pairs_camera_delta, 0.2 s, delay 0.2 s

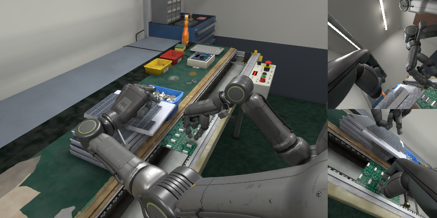R 108 96 872, -6 84 54, -87 -31 38, 0, tips 18 45 148, 19 67 149, 8 52 88, -12 48 78, -26 47 71. L -27 -28 806, 51 -7 85, -42 85 32, 0, tips 25 -53 95, 20 -57 148, 7 -52 89, -12 -48 79, -26 -46 72. Camera 543, 1 -86 -52

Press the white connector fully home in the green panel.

R: position x=+0 y=+6 z=+3 rotation rx=+0.2 ry=-0.1 rz=+0.3 grip=+1 thumb thumb_x=+0 thumb_y=+0 thumb_z=+0 index index_x=+0 index_y=+0 index_z=+0 middle middle_x=+0 middle_y=+0 middle_z=+0 ring ring_x=+0 ring_y=+0 ring_z=+0 little little_x=+0 little_y=+0 little_z=+0 | L: position x=+0 y=+0 z=+0 thumb thumb_x=+0 thumb_y=+0 thumb_z=+0 index index_x=+0 index_y=+0 index_z=+0 middle middle_x=+0 middle_y=+0 middle_z=+0 ring ring_x=+0 ring_y=+0 ring_z=+0 little little_x=+0 little_y=+0 little_z=+0
